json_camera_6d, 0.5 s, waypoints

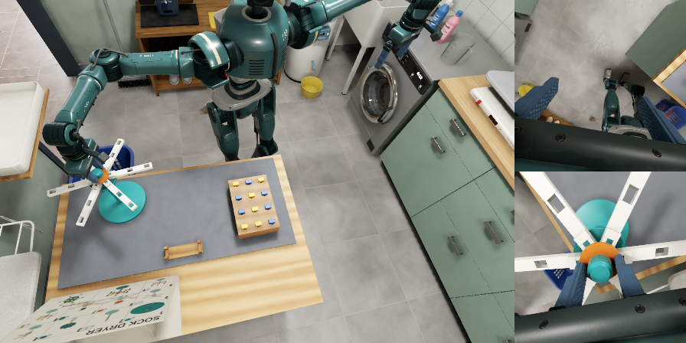R -521 5 889, -6 49 87, -3 87 -49, 40. L 464 -394 957, -7 48 87, -80 49 -34, 110. Base. Camera 1070, 7 -49 -87
{"right": {"position": [-0.521, 0.005, 0.889], "rotation": [0.998, 0.056, 0.041, -0.029, 0.870, -0.491], "gripper": 0.040}, "left": {"position": [0.464, -0.394, 0.957], "rotation": [0.594, 0.724, -0.351, -0.801, 0.492, -0.342], "gripper": 0.110}, "base": [0.000, 0.000, 0.000]}

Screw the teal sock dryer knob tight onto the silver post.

{"right": {"position": [-0.521, 0.005, 0.889], "rotation": [0.799, -0.499, 0.335, 0.598, 0.720, -0.353], "gripper": 0.000}, "left": {"position": [0.464, -0.394, 0.956], "rotation": [0.594, 0.724, -0.352, -0.801, 0.492, -0.341], "gripper": 0.110}, "base": [0.000, 0.000, 0.000]}
